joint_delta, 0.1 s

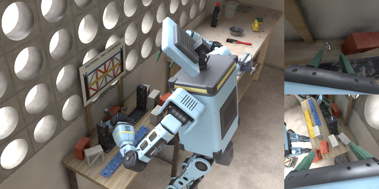R joints 59 67 -28 116 -73 88 -37, 402 -285 313, 9 57 -82, 99 -17 0, 110. L joints 37 40 -43 109 -155 61 32, 518 210 64, 63 -19 -75, -30 -96 -1, 53. Torso joints 493. Base. Camera -417 1314 1453, 41 -67 -62, -85 -53 1

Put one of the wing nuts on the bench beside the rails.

R500500500500500500500500 L483488507473458468518500 B500500500
